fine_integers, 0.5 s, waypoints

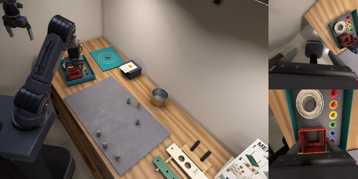R 477 -230 933, 2 10 -100, 57 -82 -7, 85. L 472 57 1154, 0 0 -100, 0 -100 0, 110. Base. Camera -399 -638 1791, 68 -1 -73, 11 -99 12
47741,-23048,93253,-29144,-9165,-724,8521,47236,5694,115371,-31404,1,31,11000,0,0,0

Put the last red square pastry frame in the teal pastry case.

47892,-22412,92322,-29255,-9158,-634,8140,47233,5711,115373,-31406,0,34,11000,16,10,2
